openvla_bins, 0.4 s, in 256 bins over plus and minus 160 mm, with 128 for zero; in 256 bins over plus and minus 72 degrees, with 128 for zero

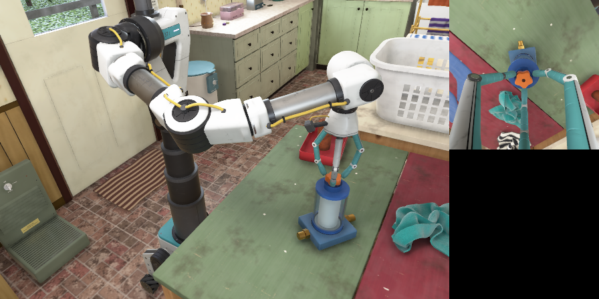R 291 72 860, 7 83 56, 33 -55 77, 43, tips 0 -28 198, 24 14 199, -24 15 199. Camera 771, -7 -83 -56

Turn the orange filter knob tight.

128 128 128 122 57 80 69 128 127 129 129 129 128 127 129 128
